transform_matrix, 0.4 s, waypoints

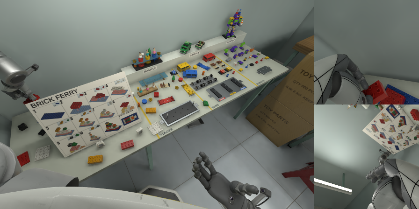R 228 -133 334, 13 28 95, 43 85 -31, 104, tips 9 -10 133, 25 112 135, 7 113 135, -11 113 131. L 440 727 170, -1 0 -100, -7 -100 0, 6, tips 17 -35 122, 19 -66 124, 7 -49 68, -11 -47 61. Base. Camera 125 16 702, 59 11 -80, 19 -98 0
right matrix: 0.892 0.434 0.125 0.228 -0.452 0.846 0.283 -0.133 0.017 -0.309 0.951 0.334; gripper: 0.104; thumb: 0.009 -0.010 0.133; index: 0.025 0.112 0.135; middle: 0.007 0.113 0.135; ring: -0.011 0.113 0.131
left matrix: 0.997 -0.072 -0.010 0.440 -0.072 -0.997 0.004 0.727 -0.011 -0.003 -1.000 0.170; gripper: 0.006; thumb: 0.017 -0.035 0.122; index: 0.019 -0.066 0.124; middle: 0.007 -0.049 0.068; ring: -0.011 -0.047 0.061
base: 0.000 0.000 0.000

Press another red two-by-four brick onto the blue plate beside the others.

right matrix: 0.894 0.433 0.119 0.229 -0.448 0.848 0.283 -0.133 0.022 -0.306 0.952 0.334
left matrix: 0.866 -0.499 0.001 0.469 -0.499 -0.866 -0.001 0.716 0.001 0.000 -1.000 0.144; gripper: 0.000; thumb: 0.017 -0.040 0.121; index: 0.020 -0.060 0.121
